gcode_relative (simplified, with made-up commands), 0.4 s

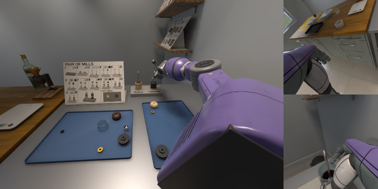R 549 -753 1021, 65 -3 -76, -5 -100 0, 36, tips 15 11 124, 15 79 125, 7 45 63, -10 43 55. L 328 498 1136, 0 0 -100, -100 0 0, 96, tips 15 12 123, 21 -106 124, 4 -106 125, -13 -107 122. Base. Head -52 31. Camera 140 -71 1343, 53 -67 -51, -78 -62 0

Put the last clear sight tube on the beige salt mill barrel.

T1 G91 G1 X-14.5 Y1.4 Z17.2 A0.0 B0.0 C0.0 S46.3
T1 M100 (thumb) -0.1 -6.0 0.0
T1 M100 (index) 0.0 8.0 0.0
T1 M100 (middle) 0.0 -1.2 6.5
T1 M100 (ring) 0.0 -0.6 4.8
